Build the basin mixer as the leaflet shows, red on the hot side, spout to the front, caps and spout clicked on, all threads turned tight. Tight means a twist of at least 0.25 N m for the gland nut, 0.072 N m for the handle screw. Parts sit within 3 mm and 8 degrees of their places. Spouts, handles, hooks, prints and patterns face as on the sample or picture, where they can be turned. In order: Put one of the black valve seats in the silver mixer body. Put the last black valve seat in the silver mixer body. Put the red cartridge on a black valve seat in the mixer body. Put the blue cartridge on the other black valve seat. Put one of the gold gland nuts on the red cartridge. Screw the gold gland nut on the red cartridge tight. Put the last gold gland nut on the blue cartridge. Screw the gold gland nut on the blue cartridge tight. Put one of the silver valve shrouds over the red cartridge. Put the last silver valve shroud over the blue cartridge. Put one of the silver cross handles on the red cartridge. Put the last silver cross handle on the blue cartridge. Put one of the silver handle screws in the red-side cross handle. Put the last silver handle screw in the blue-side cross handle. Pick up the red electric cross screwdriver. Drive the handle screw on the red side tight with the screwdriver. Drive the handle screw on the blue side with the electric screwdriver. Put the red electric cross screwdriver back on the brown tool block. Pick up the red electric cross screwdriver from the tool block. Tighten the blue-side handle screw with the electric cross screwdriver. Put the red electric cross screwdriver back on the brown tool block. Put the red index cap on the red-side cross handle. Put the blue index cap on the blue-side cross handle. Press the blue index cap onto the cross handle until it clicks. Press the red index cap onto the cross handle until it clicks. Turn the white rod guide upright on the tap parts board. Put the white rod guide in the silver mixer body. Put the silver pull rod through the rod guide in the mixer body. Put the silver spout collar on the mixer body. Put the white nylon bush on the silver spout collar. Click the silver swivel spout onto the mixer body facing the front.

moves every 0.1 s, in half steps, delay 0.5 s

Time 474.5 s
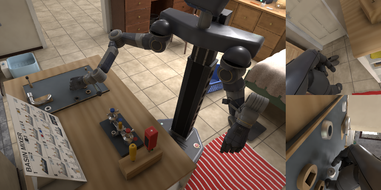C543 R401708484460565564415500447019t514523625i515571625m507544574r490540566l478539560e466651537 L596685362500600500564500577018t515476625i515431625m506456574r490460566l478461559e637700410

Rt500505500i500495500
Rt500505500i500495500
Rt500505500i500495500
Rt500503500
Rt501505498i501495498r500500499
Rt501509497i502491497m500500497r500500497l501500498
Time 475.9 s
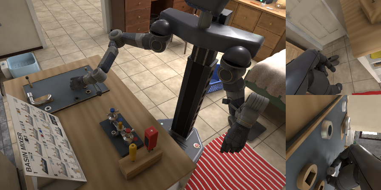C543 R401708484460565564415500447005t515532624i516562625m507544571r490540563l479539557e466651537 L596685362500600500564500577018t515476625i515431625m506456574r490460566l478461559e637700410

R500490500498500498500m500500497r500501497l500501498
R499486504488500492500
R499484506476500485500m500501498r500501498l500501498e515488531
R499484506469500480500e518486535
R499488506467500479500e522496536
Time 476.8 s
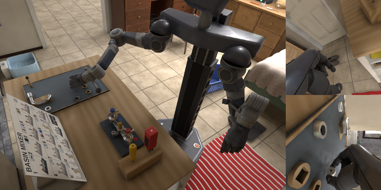C543 R401706484465576556415500447005t515533624i516562625m507545564r490541556l478541552e468648542 L596685362500600500564500577018t515476625i515431625m506456574r490460566l478461559e637700410

R499488506468500478500
R497492507469500480500
R497496507467500481500
R497500507467500481500e514518509
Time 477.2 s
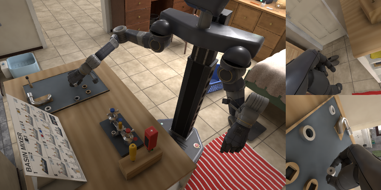C543 R400705484476590537415500447006t515533624i516562625m507545563r490543556l478542551e472648548 L596685362500600500564500577018t515476625i515431625m506456574r490460566l478461559e637700410

R499502506467500481500
R497504507467500481500
R499506506467500479500
R499506506468500478500
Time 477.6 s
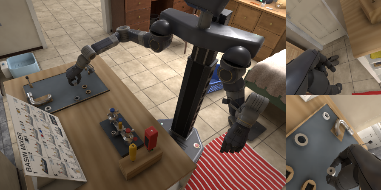C543 R400702484493599511415500447006t515533624i516562625m507545563r489543556l478542551e477651553 L596685362500600500564500577018t515476625i515431625m506456574r490460566l478461559e637700410

R499504506469500480500
R499504504467500481500
R499506506467500481500
R499506506469500480500
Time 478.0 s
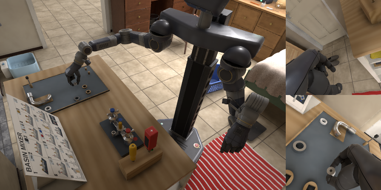C543 R400703485508599486415499447006t515533624i516562625m507545563r489543556l478542551e480657553 L596685362500600500564500577018t515476625i515431625m506456574r490460566l478461559e637700410

R499508506468498478500e488514476
R499508504471500480500
R498506502481500490500
R502506502t502512496
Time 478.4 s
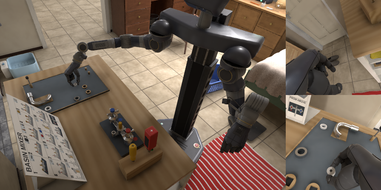C543 R400704485522590463415499447006t515533624i516562625m507545563r489543556l478542551e480664550 L596685362500600500564500577018t515476625i515431625m506456574r490460566l478461559e637700410

R502502502500500500500
Rt502509497i501491497
Rt500503499i500497499
R502498500t499499500i500501500
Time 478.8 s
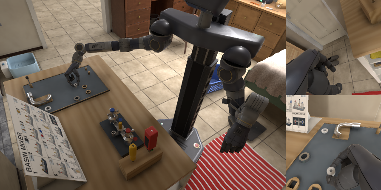C543 R399706485534576444415500447006t515533624i516562625m507545563r489543556l478542551e478667545 L596685362500600500564500577018t515476625i515431625m506456574r490460566l478461559e637700410

Rt499498500i500502500
Rt499497500i500503500
Rt500496500i500504500
Rt500493500i500506500m500499505r500498504l501498503
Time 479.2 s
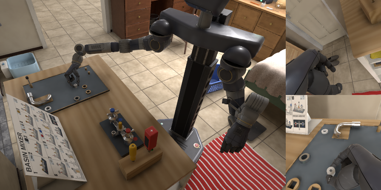C543 R399707486535575444415500447006t516532624i516562625m507545563r489543556l478542551e478668545 L596685362500600500564500577018t515476625i515431625m506456574r490460566l478461559e637700410

Rm500498507l500499503
Rm499498508r500498507l501498505
Rm499500506r500500504
Rm500501504r500500502
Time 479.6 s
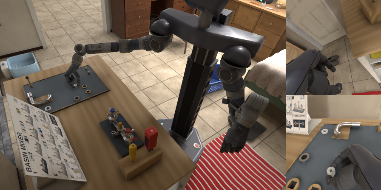C543 R399707486535575444415500447010t515530624i516565625m507545563r489543556l478542551e478668545 L596685362500600500564500577018t515476625i515431625m506456574r490460566l478461559e637700410

Rm500500502r500500502l500500502
Rm500500502
Rr500500502l500500502
Rm500501501r500500502
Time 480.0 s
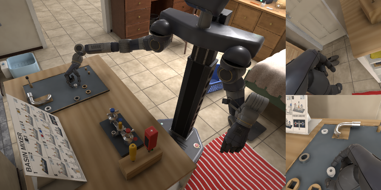C543 R399707486535575444415500447018t515524624i516570625m506542570r490541561l478540555e478668545 L596685362500600500564500577018t515476625i515431625m506456574r490460566l478461559e637700410

Ri499500500l501500501
Rl501500501
R504496499r500499501
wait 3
R502482502
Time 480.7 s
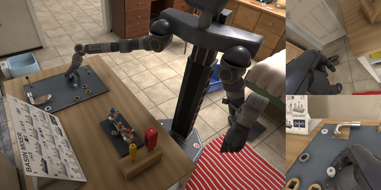C543 R399707486535575444415500447019t515523624i515571625m506544574r490541565l479539559e478668545 L596685362500600500564500577018t515476625i515431625m506456574r490460566l478461559e637700410

R502468502503500503500
R502468500514498509500
R502476500524496515500
R502480500527498519500e503472522
R504484499527498521500e503470522
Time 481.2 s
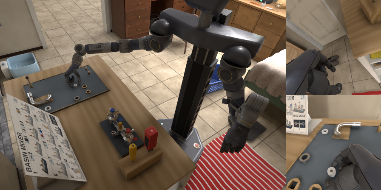C543 R400706485535575444415500447019t515523624i515571625m506544574r490540566l479539560e479667545 L596685362500600500564500577018t515476625i515431625m506456574r490460566l478461559e637700410

R503486497529496520500
R503486497529496520500
R503486497527496521500
R504486499527498519500
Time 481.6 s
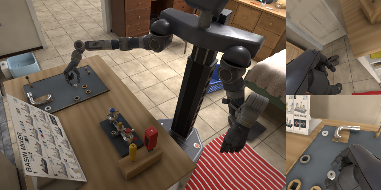C543 R399701486529584454416500446019t515523624i515571625m506544574r490540566l479539560e479663549 L596685362500600500564500577018t515476625i515431625m506456574r490460566l478461559e637700410

R502486500529498518500
R502486500527496519500e494464508
R500490500522496516500
R499494504515498511500
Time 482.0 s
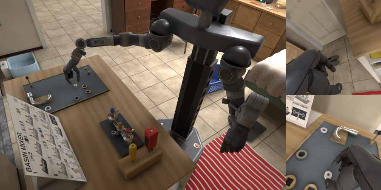C543 R399698486517595474418499443019t515523624i515571625m506544574r490540566l479539560e479657552 L596685362500600500564500577018t515476625i515431625m506456574r490460566l478461559e637700410

R500496502508500506500
R502496502
hold
hold
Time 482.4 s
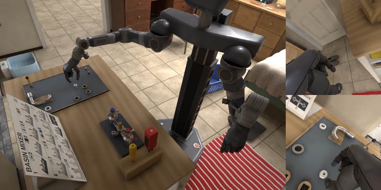C543 R399696486505600492419499442019t515523624i515571625m506544574r490540566l479539560e478651554 L596685362500600500563500577018t515476625i515431625m506456574r490460566l478461559e637700410

R505514495
R510528488
R510536488502500500500
R505536493
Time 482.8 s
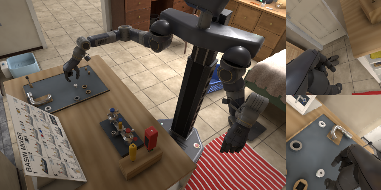C543 R398696487500600500419499441019t515523624i515571625m506544574r490540566l479539560e478649554 L596685362500600500564500577018t515476625i515431625m506456574r490460566l478461559e637700410

R503530497e499512494
R502520502e500504498
R502510502
hold
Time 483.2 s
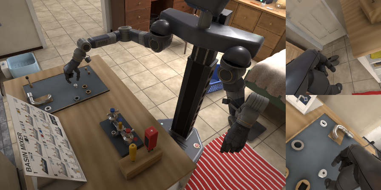C543 R399700485500600500419500441019t515523624i515571625m506544574r490540566l479539560e478651553 L596685362500600500564500577018t515476625i515431625m506456574r490460566l478461559e637700410

hold
Rt500503500i500497500
Rt500504500i500496500
Ri500496500
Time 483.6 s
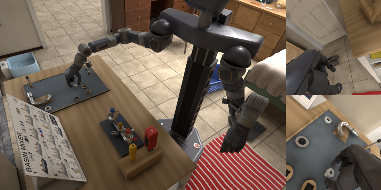C543 R399706485500600500419500441019t515523624i515571625m506544574r490540566l479539560e478653553 L596685362500600500564500577018t515476625i515431625m506456574r490460566l478461559e637700410

Rt500503500i500496500
Rt500503500i500496500
Rt500503500i500495500
Rt500503500i501495500
Rt500503500i501495500
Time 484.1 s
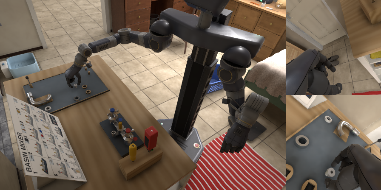C543 R399706485500600500419500441015t515526624i515568625m506544574r490540566l479539560e478653553 L596685362500600500564500577018t515476625i515431625m506456574r490460566l478461559e637700410

Rt499501500i500497500
Rt500506498i500494498m500500499r500500499l500500499
Rt501514496i502487495m500500497r500500497l500500497
Rt502519494i503482493l501500497
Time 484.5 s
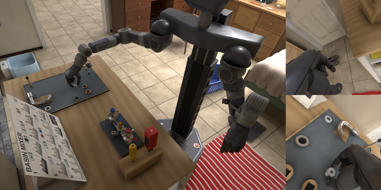C543 R399706485500600500419500441009t515529624i515563625m506544574r490540566l479539560e478653553 L596685362500600500564500577018t515476625i515431625m506456574r490460566l478461559e637700410

Rm500500497r500500497
Rt502519494i503482494m500500497r500500497l501501498
Rm500500497l501500498
Rm500500497r500500497l500500498
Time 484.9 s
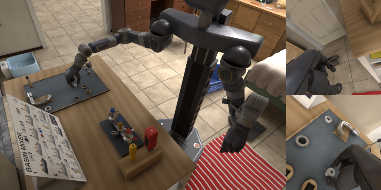C543 R399706485500600500419500441007t515530624i515561625m506544574r490540566l479539559e478653553 L596685362500600500564500577018t515476625i515431625m506456574r490460566l478461559e637700410

Ri503482493m500500497r500500497l500500498
R502496502
R502482502m500500497r500501497l500501498
R502464500500498500500
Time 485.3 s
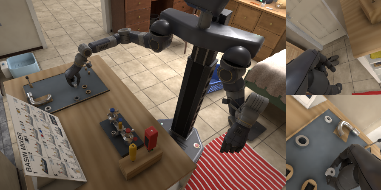C543 R399706485500600500419500441006t515531624i516560625m507544569r490540561l479540555e478653553 L596685362500600500564500577018t515476625i515431625m506456574r490460566l478461559e637700410

R503444495500494500500t503519493m500500497l500501498
R508430488500488500500
R515422468500484500500m500501498r500501499l500501499e484460493
R523424446500482500500e476458483
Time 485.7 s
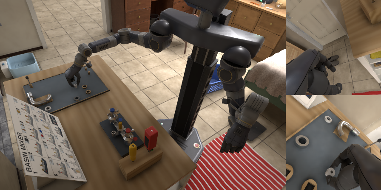C543 R399705485500600500419500441006t515531624i516560625m507544566r490540559l479540553e478653553 L596685362500600500564500577018t515476625i515431625m506456574r490460566l478461559e637700410

R530442422500480500500e472468474
R537464408500478500500r500502499e467482462
R541484401500476500500e466488456
R541494399498476500500e467496452
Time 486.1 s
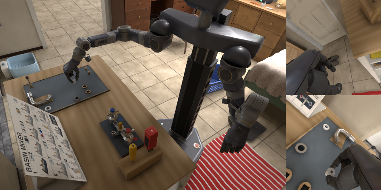C543 R401691482500600500424500435006t516531624i516560625m507544563r490541557l478541551e476646553 L596685362500600500564500577018t515476625i515431625m506456574r490460566l478461559e637700410

R541498399498474500500e464500442
R543498400500474500500e466498438
R550500403500474500500e470500439
R555498406500474500500e475500442
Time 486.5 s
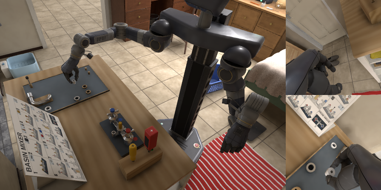C543 R408682462500600501436500423006t516532624i516560625m507545563r490543556l478542551e469641545 L596685362500600500564500577018t515476625i515431625m506456574r490460566l478461559e637700410

R562498410498474500500e477498442
R567498415498474500500 Le500500498
R577498421500474500500
R582498426500476500500
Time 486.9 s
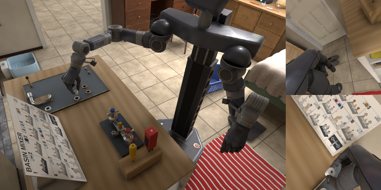C543 R417682440500600501452501412006t516532624i516560625m507545563r490543556l478542551e462641533 L596685362500600500564500577018t515476625i515431625m506456574r490460566l478461559e637700410

R585500432498476498500
R588498435498476500500e491498451
R591498439500476500500e492494444 Le502500498
R591500439500476500500e495498442
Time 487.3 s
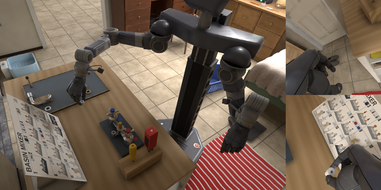C543 R431682421500600501470501405006t516532624i516560625m507545563r490543556l478542551e458640521 L596685362500600500564500577018t515476625i515431625m506456574r490460566l478461559e637700410

R589508439500478500500e498504437
R583520442500480500500e502510434
R566534454498484498500e504518452
R544544470498488500500
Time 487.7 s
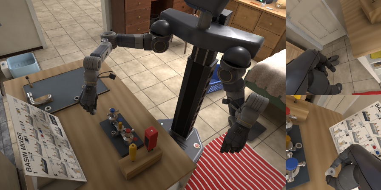C543 R450682406500600500488500401006t516532624i516560625m507545563r490543556l478542551e456640509 L596685362500600500564500577018t515476625i515431625m506456574r490460566l478461559e638700410

R524544486500492500500
R509536496500496500500
R502522502
hold
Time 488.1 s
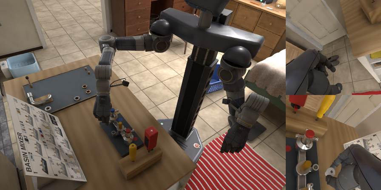C543 R466685395500600501502501400006t516532624i516560625m507545563r490543556l478542551e455641499 L596685362500600500564500577018t515476625i515431625m506456574r490460566l478461559e637700410

hold
hold
hold
hold
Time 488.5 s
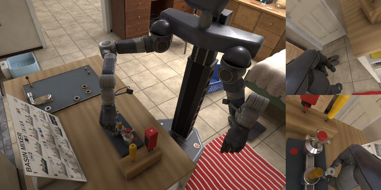C543 R470694391500600500507500400006t516532624i516560625m507545563r490543556l478542551e456646494 L596685362500600500564500577018t515476625i515431625m506456574r490460566l478461559e637700410

R498498502
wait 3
R501504504496498501500
R501508506495498503500
R501512504495500503500
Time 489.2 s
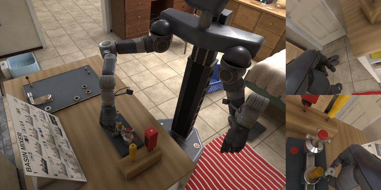C543 R470695392500600500507500400006t516532624i516560625m507545563r490543556l478542551e456646495 L596685362500600500564500577018t515476625i515431625m506456574r490460566l478461559e637700410

R502512502t501518494
hold
hold
R500504502
hold
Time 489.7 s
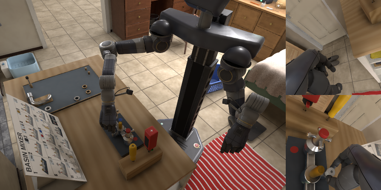C543 R470696392498600498508498400006t516532624i516560625m507545563r490543556l478542551e457648496 L596685362500600500564500577018t515476625i515431625m506456574r490460566l478461559e637700410

hold
hold
R500504500
hold
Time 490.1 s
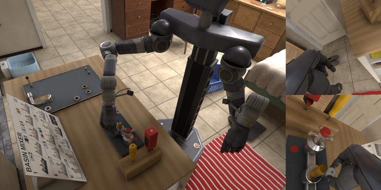C543 R470697392498600497507497400006t515532624i516560625m507545563r490543556l478542551e457648496 L596685362500600500564500577018t515476625i515431625m506456574r490460566l478461559e637700410

R502504500
R504504501
R505504503
R501502506
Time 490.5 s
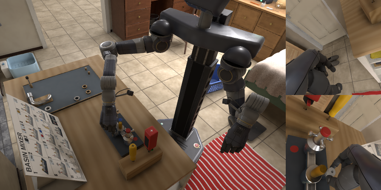C543 R470697392498600497507497400006t515532624i516560625m507545563r490543556l478542551e457648496 L596685362500600500564500577018t515476625i515431625m506456574r490460566l478461559e637700410

R499500506
R499500506
R497500505
R497500503
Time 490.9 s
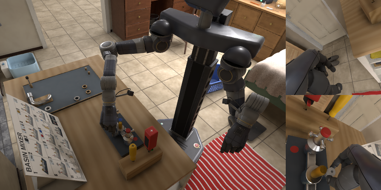C543 R470697392498600497507497400006t515532624i516560625m507545563r490543556l478542551e457649496 L596685362500600500564500577018t515476625i515431625m506456574r490460566l478461559e637700410

R496500501
R498500498
R500500498
R502500500
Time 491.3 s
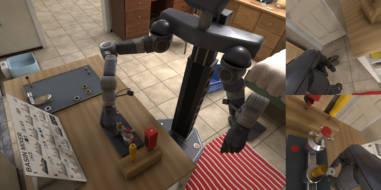C543 R470697392498600497508497400006t515532624i515561625m507545563r490543556l478542551e457649497 L596685362500600500564500577018t515476625i515431625m506456574r490460566l478461559e637700410

R504498501
hold
R501500504t503517494
hold
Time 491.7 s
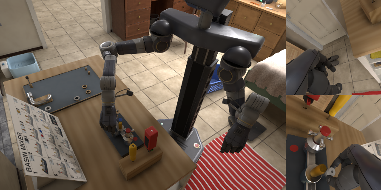C543 R469697392498600497508497400006t515532624i515560625m507545563r490543556l478542551e457649496 L596685362500600500564500577018t515476625i515431625m506456574r490460566l478461559e637700410

hold
R500508502t503521493i504477490e500498498
R501518504t504531486i506468483
R501522504t504533485i507467482
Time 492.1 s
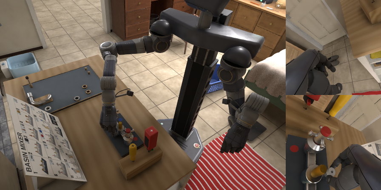C543 R470697392498600497507497400006t515532624i515561625m507545563r490543556l478542551e457649496 L596685362500600500564500577018t515476625i515431625m506456574r490460566l478461559e637700410

R501522504t504534485i506467482
R501516504502500500500
R501512504
hold
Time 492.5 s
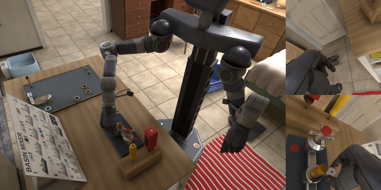C543 R470698392498600497508497400006t516532624i516560625m507545563r490543556l478542551e457649496 L596685362500600500564500577018t515476625i515431625m506456574r490460566l478461559e637700410

hold
R501506504
R501502504t504526489i504474488
R501502504t501509497i501491497
